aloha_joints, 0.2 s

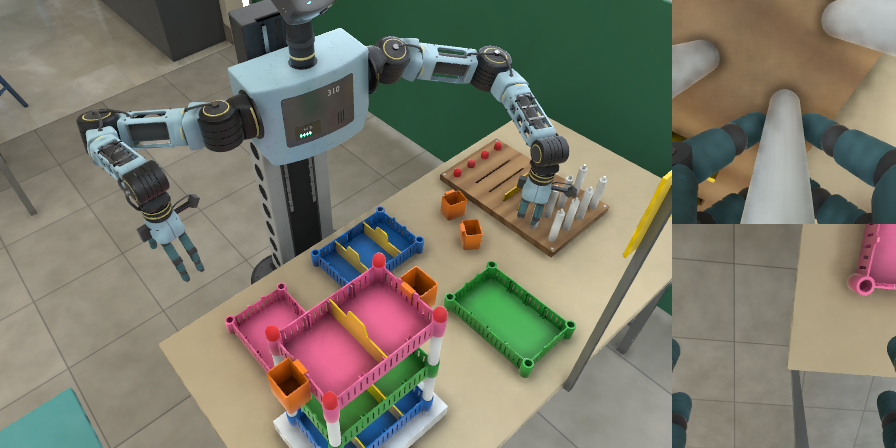R joints 92 126 -77 135 99 -101 -2, 232 -449 201, 0 0 -100, 98 22 0, 112, tips 19 -66 131, 19 66 131, -19 66 131, -19 -66 131. L joints 62 67 -72 87 81 -83 145, 480 405 37, -2 -2 -100, 60 -80 0, 14, tips 19 15 131, 19 -15 131, -19 -6 128, -19 7 127. Torso joints 612. Base. Camera 1115 -521 1144, -59 32 -74, 52 85 -5
[1.086, 1.171, -1.250, 1.512, 1.417, -1.446, 2.539, 0.13, 0.019, 0.015, 0.131, 0.019, -0.015, 0.131, -0.019, -0.006, 0.128, -0.019, 0.007, 0.127, 1.606, 2.195, -1.351, 2.359, 1.735, -1.757, -0.040, 1.00, 0.019, -0.066, 0.131, 0.019, 0.066, 0.131, -0.019, 0.066, 0.131, -0.019, -0.066, 0.131, 0.612, 0.000, 0.000, 0.000]

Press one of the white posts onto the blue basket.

[1.145, 1.203, -1.209, 1.608, 1.443, -1.554, 2.554, 0.00, 0.019, 0.005, 0.127, 0.019, 0.001, 0.125, -0.019, 0.000, 0.125, -0.019, 0.001, 0.125, 1.606, 2.196, -1.351, 2.360, 1.735, -1.757, -0.041, 1.00, 0.019, -0.066, 0.131, 0.019, 0.066, 0.131, -0.019, 0.066, 0.131, -0.019, -0.066, 0.131, 0.612, 0.000, 0.000, 0.000]
